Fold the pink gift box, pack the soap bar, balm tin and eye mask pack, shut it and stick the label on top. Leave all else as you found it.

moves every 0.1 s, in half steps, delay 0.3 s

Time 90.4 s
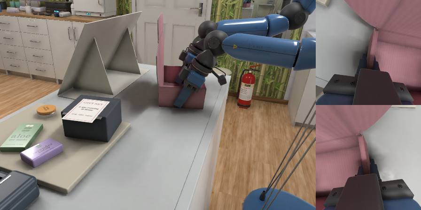C526 R524592498456590504509500600013e627524499 L519591442455589504509500600014e616532405

L496538499
L496538499
hold
hold
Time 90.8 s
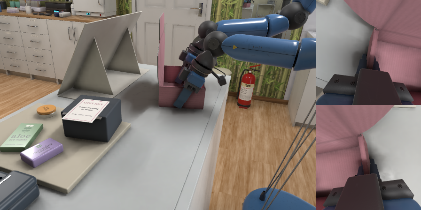C526 R524592498456590504509500600013e626524499 L519592442455589504509500600014e615531405

hold
L496538499
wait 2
R498516500 L494526501500500502490
R496510501 L494512501
R496502501 L494502501
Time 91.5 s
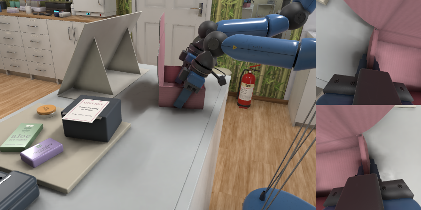C526 R524592498456590504509500600013e626524499 L519592442456590504509499600013e615531405

R496492499 L494492501500500502500
R497476495 L493476494
R499460487500498502500 L497460489
R498446481 L496446483
